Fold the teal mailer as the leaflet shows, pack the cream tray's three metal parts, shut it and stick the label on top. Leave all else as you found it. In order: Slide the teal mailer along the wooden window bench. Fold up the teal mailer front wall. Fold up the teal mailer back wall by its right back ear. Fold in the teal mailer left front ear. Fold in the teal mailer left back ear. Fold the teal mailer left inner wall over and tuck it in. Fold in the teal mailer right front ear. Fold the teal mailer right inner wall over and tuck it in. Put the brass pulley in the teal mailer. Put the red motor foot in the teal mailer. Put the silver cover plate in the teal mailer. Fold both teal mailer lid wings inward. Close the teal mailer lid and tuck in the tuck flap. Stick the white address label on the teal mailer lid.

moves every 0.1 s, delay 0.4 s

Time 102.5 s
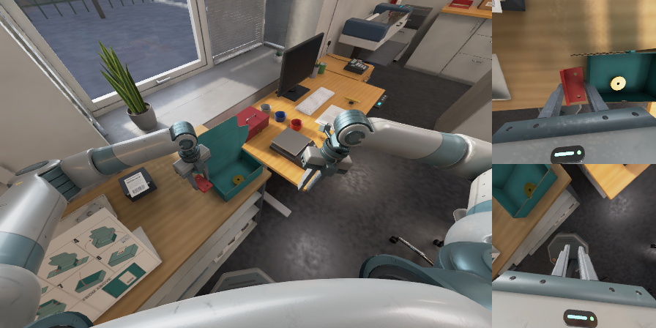C552 R550637326482598494598517492022e641579303 L455660348500600499566501575050e383594307 E491552

hold
L503500504
hold
hold
hold
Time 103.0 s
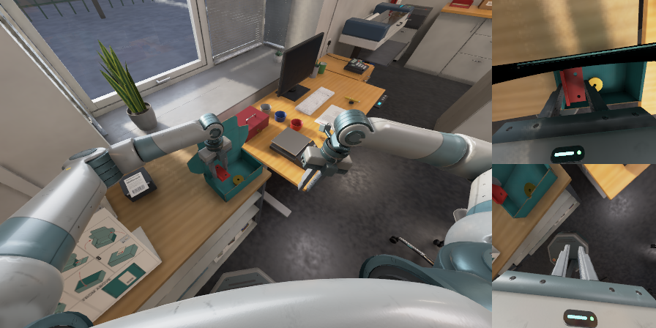C552 R550637326482598494598517492022e641579302 L470665364500600500572500569050e400595316 E491552

hold
hold
L498498499
L497498498
hold
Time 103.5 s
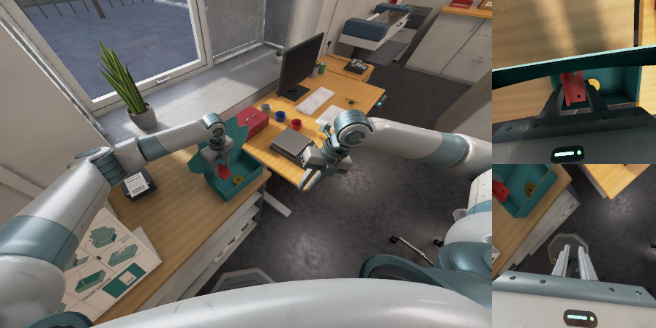C552 R550637326482598494598517492022e641579302 L470666365500600500572500569050e400595316 E491552

hold
hold
hold
L499513499
L499528499
